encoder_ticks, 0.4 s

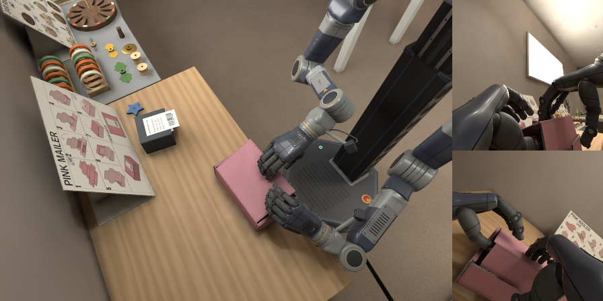R joints 6 17 -60 106 -30 -80 52, 463 20 113, 34 1 -94, 94 4 34, 67, tips 15 6 124, 21 88 125, 4 88 125, -12 88 122, -27 89 109. L joints 7 17 10 61 103 -86 -71, 501 76 123, 6 -96 -28, -55 20 -81, 33, tips 15 -18 124, 21 -65 125, 4 -66 125, -12 -66 122, -28 -68 109. Torso joints 598. Base. Camera 728 247 832, -21 -44 -87, -87 50 -5
2111,2245,1362,3258,1702,1141,2640,67,15,6,124,21,88,125,4,88,125,-12,88,122,-27,89,109,2131,2246,2160,2740,3224,1064,1236,33,15,-18,124,21,-65,125,4,-66,125,-12,-66,122,-28,-68,109,598,0,0,2048

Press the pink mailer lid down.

2111,2246,1362,3257,1704,1141,2640,67,15,6,124,22,87,125,4,87,126,-12,88,122,-27,90,109,2185,2266,2172,2717,3190,1005,1258,27,18,-24,124,21,-65,125,4,-65,125,-12,-67,122,-28,-69,110,598,0,0,2048
